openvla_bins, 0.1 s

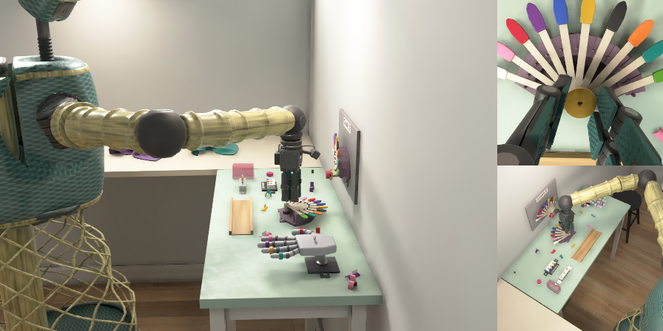R 130 86 1689, 3 95 31, -26 30 -92, 30. Camera 677, -2 -95 -31

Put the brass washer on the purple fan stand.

125 128 129 128 128 128 48
